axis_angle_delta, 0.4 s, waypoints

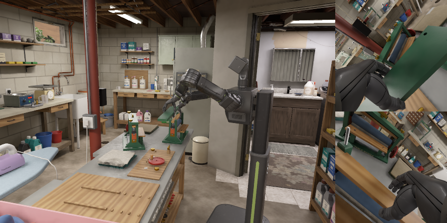R 636 -144 199, -5 -1 -100, 96 28 -5, 47, tips 13 9 105, 18 69 106, 4 69 106, -11 69 102, -23 71 92. L 529 186 308, -3 7 -100, -98 -20 2, 62, tips 13 -3 105, 17 -77 106, 3 -77 106, -11 -77 103, -23 -72 93. Base. Camera -287 1690 667, 48 -86 -20, -87 -49 2

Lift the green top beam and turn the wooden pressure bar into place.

right position: -0.6 -3.7 3.6; rotation: 0.39 -0.22 -0.90 7.0; gripper: 4.7; thumb: 0.0 0.1 0.0; index: 0.0 0.0 0.0; middle: 0.0 0.0 0.0; ring: 0.0 0.0 0.0
left position: 0.0 0.0 0.2; rotation: 1.00 -0.08 -0.02 0.2; gripper: 4.7; thumb: 0.2 -4.4 -1.1; index: 0.0 2.6 -0.2; middle: 0.0 1.5 -0.2; ring: 0.1 0.6 0.0; little: 0.0 -0.1 0.0
base: 0.0 0.0 0.0
